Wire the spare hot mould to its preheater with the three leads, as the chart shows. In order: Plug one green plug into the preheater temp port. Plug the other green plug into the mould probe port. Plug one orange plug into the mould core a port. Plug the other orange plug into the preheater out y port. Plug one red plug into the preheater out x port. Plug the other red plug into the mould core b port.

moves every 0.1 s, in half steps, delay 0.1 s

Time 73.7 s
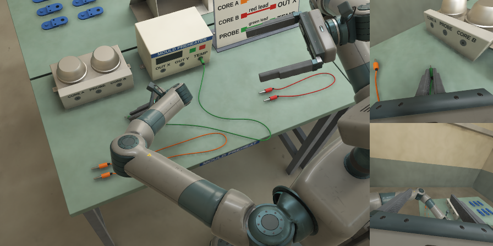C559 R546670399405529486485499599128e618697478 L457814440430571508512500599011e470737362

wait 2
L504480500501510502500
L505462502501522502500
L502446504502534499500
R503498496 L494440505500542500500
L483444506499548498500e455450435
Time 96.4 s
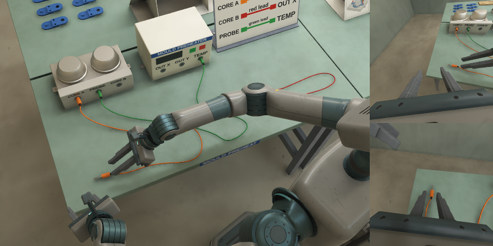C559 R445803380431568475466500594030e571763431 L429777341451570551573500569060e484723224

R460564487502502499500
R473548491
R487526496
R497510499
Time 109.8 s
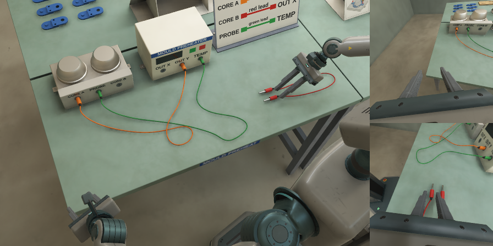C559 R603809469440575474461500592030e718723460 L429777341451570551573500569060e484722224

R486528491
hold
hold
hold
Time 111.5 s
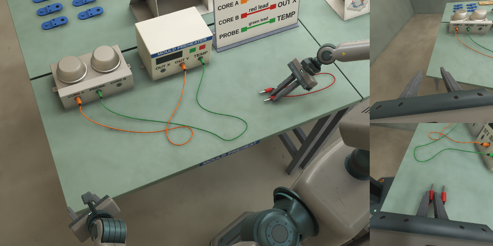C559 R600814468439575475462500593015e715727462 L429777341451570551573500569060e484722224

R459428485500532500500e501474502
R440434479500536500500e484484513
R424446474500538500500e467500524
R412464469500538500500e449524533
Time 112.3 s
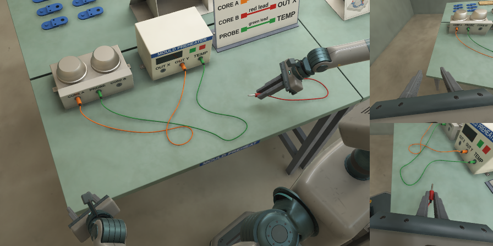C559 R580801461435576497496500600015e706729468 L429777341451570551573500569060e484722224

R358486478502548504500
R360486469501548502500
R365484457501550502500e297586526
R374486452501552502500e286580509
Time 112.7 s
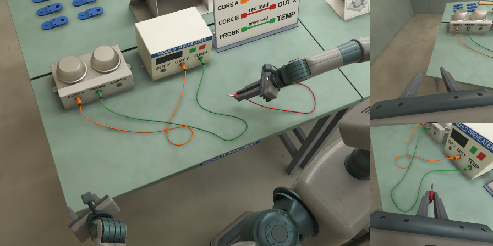C559 R558799458436576513520500598015e681743476 L429777341451570551573500569060e484722224

R379486457501552502500e282562495
R378490473501552502500e286544482
R372492492501552502500e293530469
R370496515501552502500e310522458
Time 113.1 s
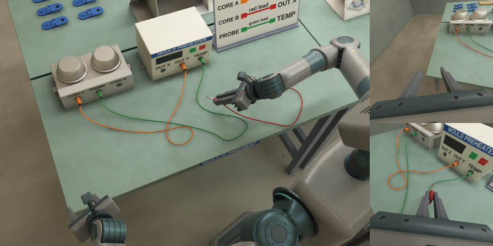C559 R537798452442576530546500589015e647754477 L429777341451570551573500569060e484722224

R372498535501552502500e327514452
R376500552502550499500
R381502566502550499500e360490451
R390508575500548500500e372468456
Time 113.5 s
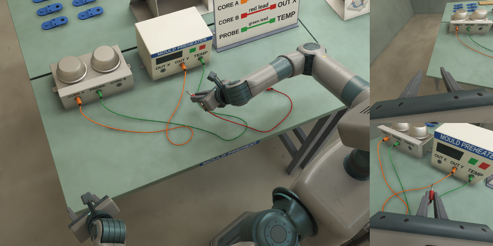C559 R516798456453575546570500572015e619756471 L429778341451570551573500569060e484722224

R399512579501546502500e384458458
R418520581501540502500e402458463
R438528577501534502500e419456470
R462526567501524502500e447466480
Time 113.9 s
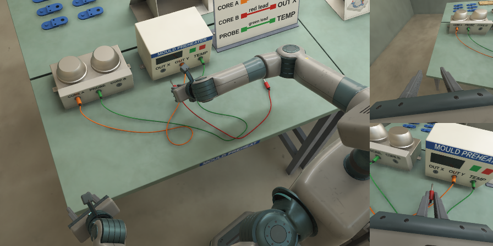C559 R498800468467576556586500551015e599751464 L429777341451570551573500569060e484722224

R477516552501514502500
R490508537
R496502522
hold
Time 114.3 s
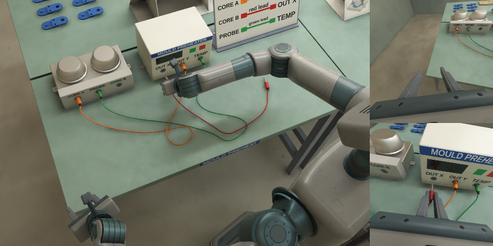C559 R493803477473575560591500541015e593747462 L429777341451570551573500569060e484722224

hold
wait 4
R504498500
hold
R504498500
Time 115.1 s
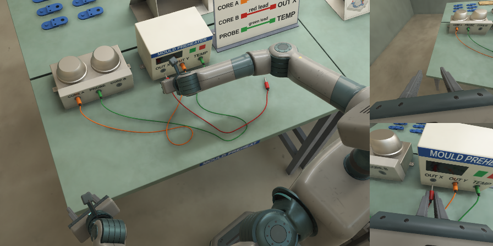C559 R492804478473575560591500541015e593747462 L429777341451570552573500569060e484722224

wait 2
R501496506
R497496511
R495496516
R493498517
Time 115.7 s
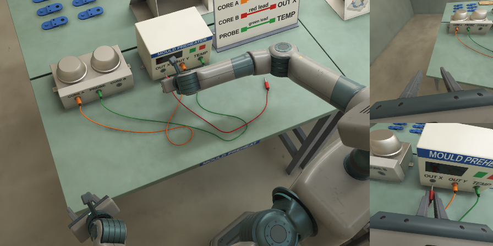C559 R492804479473575560591500541015e593746462 L429777341451570552573500569060e484722224

R493498522
R490498525
R489496526
R490496528
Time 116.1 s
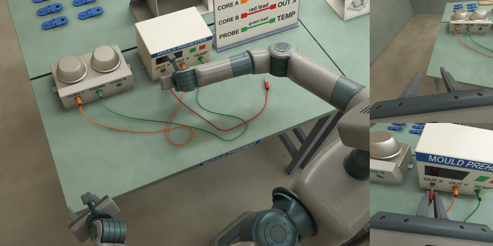C559 R490804483473575560591500541015e592746461 L429777341451570552573500569060e484722224

R490496528
R489496531
R488498533
R488498533
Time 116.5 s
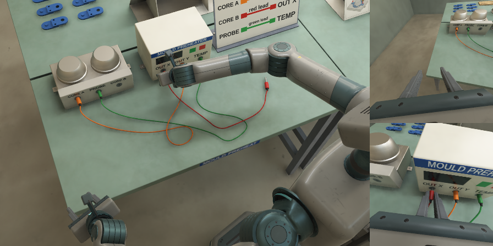C559 R489804486473576559591500541015e591745461 L429777341451570552573500569060e484722224

R489498531
hold
R502498504
R505498497
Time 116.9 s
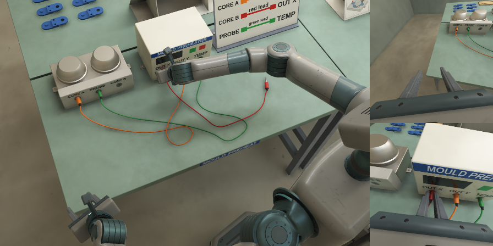C559 R487804489473576559591500541015e590745460 L429777341451570552573500569060e484722224

R506498495
hold
hold
hold
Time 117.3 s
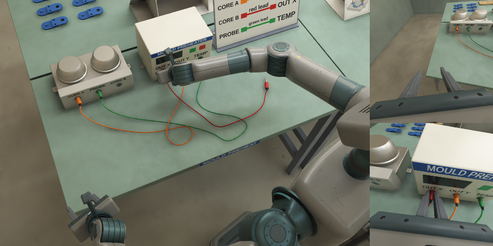C559 R487804489472575560591500541015e590745461 L429778341451571551573500569060e484722224

R506496495500502500519
hold
R504496495
R502498499500500500500
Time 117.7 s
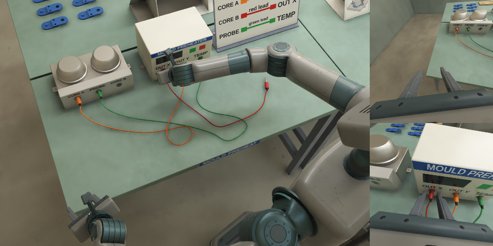C559 R488804488473575560591500541034e590745461 L429777341451570552573500569060e484722224

R504494498500500500516
R515474481500504500500
R531452464500508500500
R564440449500514500500
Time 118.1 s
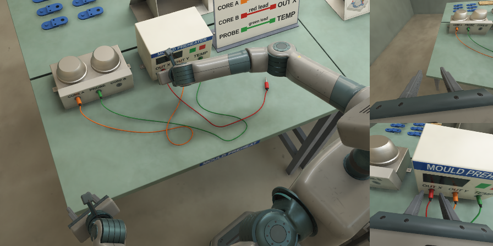C559 R489802487473575560592500540050e591745461 L429778341451570551573500569060e484722224

R596442451500518500500e536468535
R627462462500520500500e556462548
R646482477502520499500e570446556
R657496487501520497500e574438556
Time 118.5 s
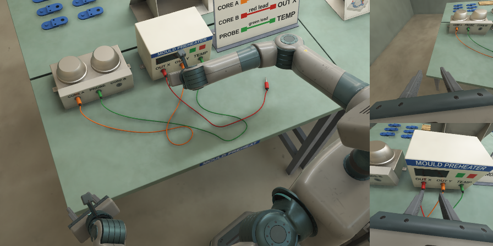C559 R503794479478575563595501532050e596741466 L429777341451570552573500569060e484722224

R662502491499520498500e574432552
R662504491499520498500e578442547
R662504491499520498500e577446541
R662506491499520498500e574450534
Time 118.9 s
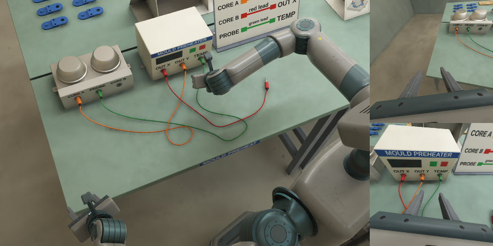C559 R527794477484574565597501522050e609731475 L429777341451570552573500569060e484722224

R662504491499520498500e575446531
R664506490498520496500e570438527
R664506492498520496500e573446523
R663506493499520498500e583466522
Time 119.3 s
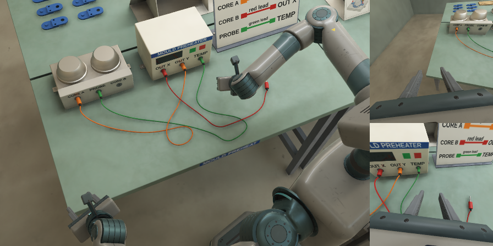C559 R552795476491574567599501513050e622723480 L429777341451570552573500569060e484722224

R661506494499522498500e591488520
R659512503499524498500e601502518
R653520513499524498500e605514511
R636528511499522498500e596522507
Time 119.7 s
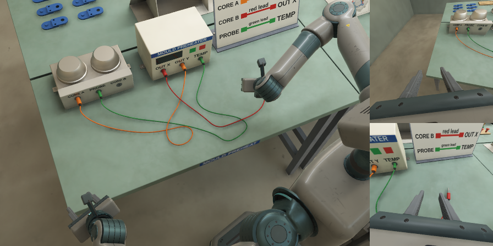C559 R577796475498574567600501501050e636719484 L429777341451570552573500569060e484723224

R611534501499516498500e575528502
R573528494e542522499
R542518494502506499500
hold
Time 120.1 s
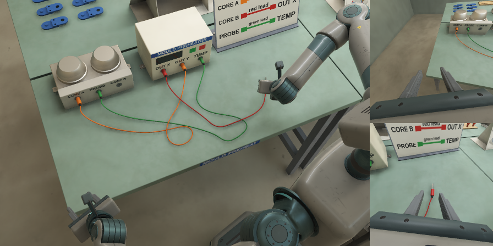C559 R594801476504574567600500493050e650722484 L429777341451570552573500569060e484722224

hold
hold
hold
hold
R503522519500496500480
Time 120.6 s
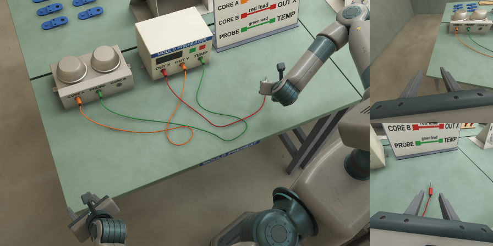C559 R595802475505574567600500492050e650723484 L429777341451570552573500569060e484722224

R504546538500494500500
R507564548500492500500
R506566546500492500500
R505550531
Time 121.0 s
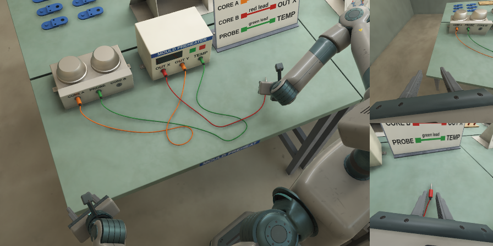C559 R595809481504574567600500495030e654725484 L429777341451570552573500569060e484723224

R503530519e506506499
hold
hold
hold
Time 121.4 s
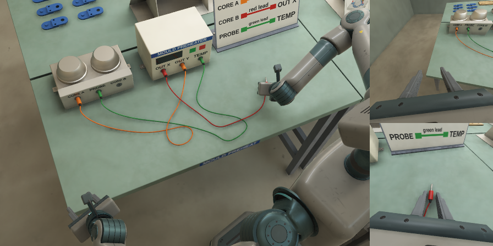C559 R595814484502574567600500497030e656727484 L429777341451570551573500569060e484723224

R502498499500500500491
hold
hold
hold
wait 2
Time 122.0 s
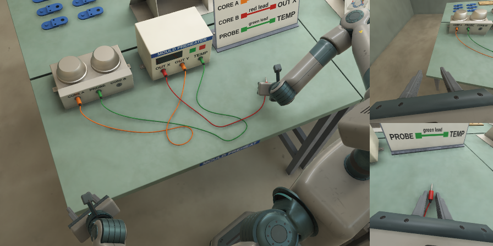C559 R595814484503574567600499497020e655727484 L429777341451570552573500569060e484723224

R504500500498500501479
hold
hold
hold
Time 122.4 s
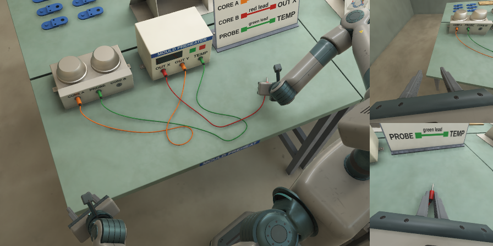C559 R596814484502574567600500497015e656727484 L429777341451570552573500569060e484723224

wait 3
R502500499
hold
hold
R491470500501498502500
R479440499500494504500
R450418494498492505500
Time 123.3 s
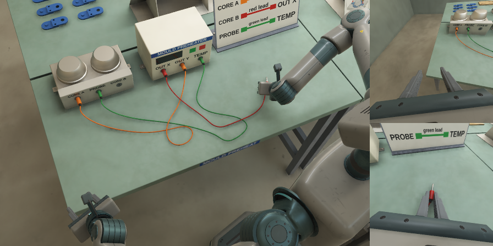C559 R595812484502574567600500497014e656727484 L429777341451570551573500569060e484723224

R422416479499488507500e450454503
R399438453499488507500e409470502
R389462429499486507500e380490494
R378484421499488507500e366508488
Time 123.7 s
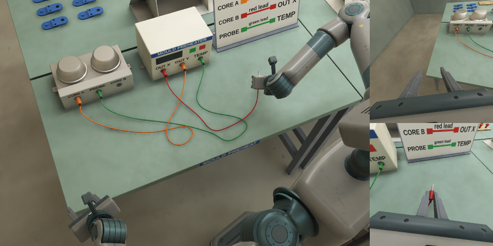C559 R582800480495575566600504503014e650720485 L429777341451570551573500569060e484723224

R369494426499488507500e362512481
R365498435497488508500e366514472
R361498439497488508500e376514469
R359498444497486508500e382510464
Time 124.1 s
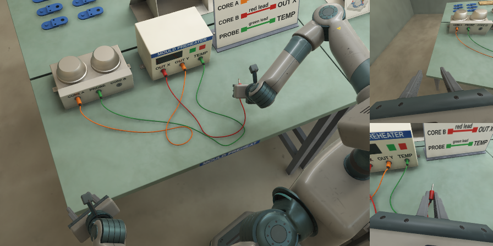C559 R561799469488575565599507510014e628721482 L429778341451570551573500569060e484722224

R356498448497486508500e387510459
R355496453497486508500e395508457
R354496456497488508500e397508452
R353498459498488510500e403506451
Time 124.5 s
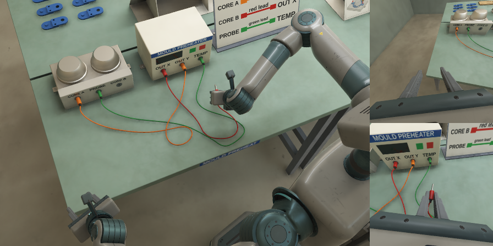C559 R537799461481575563598511516014e610723476 L429777341451570551573500569060e484723224

R351498464498486510500
R351498469498486510500
R351496473499486507500
R350496476500486509500e417508439
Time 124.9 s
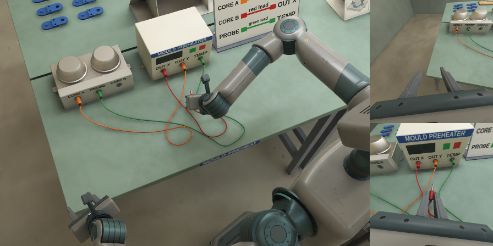C559 R513799455474575561596515523014e594724468 L429777341451570551573500569060e484722224

R348496479498486510500e421508437
R347496482498486510500e423508434
R349496486498486510500e423510429
R350494487498486510500
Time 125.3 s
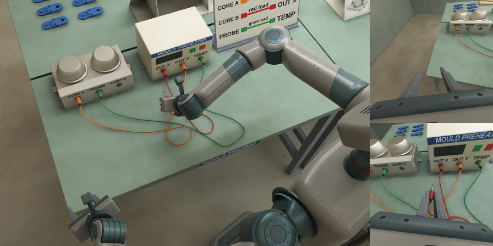C559 R488799452467574559594518529014e581725458 L429777341451570551573500569060e484722224

R352496488498488510500
R356498491498488510500
R365504500500488509500
R391516520500488509500
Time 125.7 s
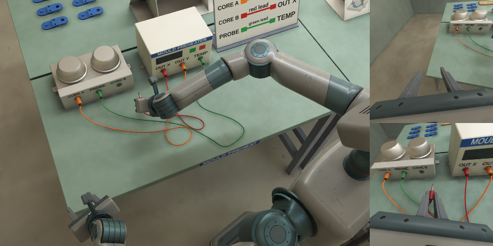C559 R464800450461574555591522534014e569728446 L429777341451570551573500569060e484723224

R419524539500488509500
R450522546
R473514543
R489506531
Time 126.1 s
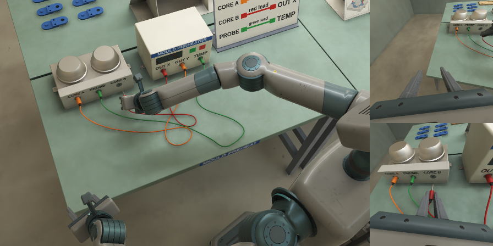C559 R450803455456573553588526539014e562732436 L429777341451570551573500569060e484723224

R496500518
hold
hold
hold
